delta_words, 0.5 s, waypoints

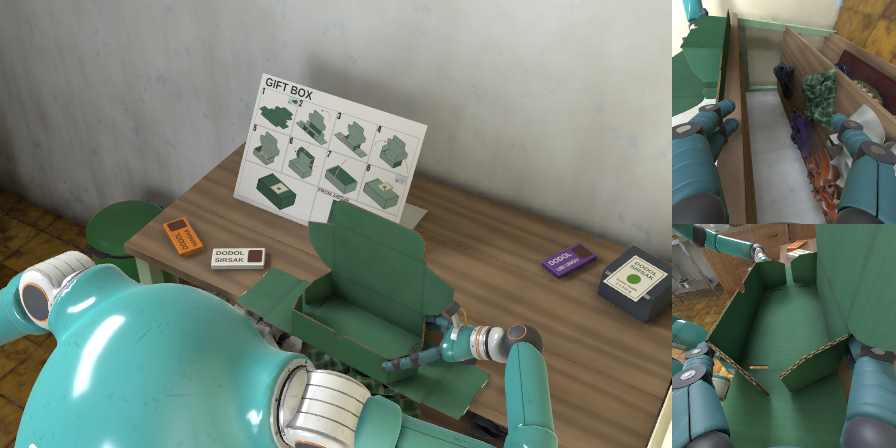R 132 1222 1090, -82 41 40, 49 12 87, 126, tips 0 -84 141, 12 68 148, -12 68 145. L -264 1343 1249, 94 31 -15, -30 95 6, 106, tips 0 62 146, 12 -61 147, -12 -60 147. Base. Camera 2032, 0 65 76, 100 0 0

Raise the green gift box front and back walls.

R right 2 down 2 away 3 tipnear 1 ccw 2 close 6t500512506i500497501m500483503 L right 0 open 1t500500500i500500500m500500500 B500500500
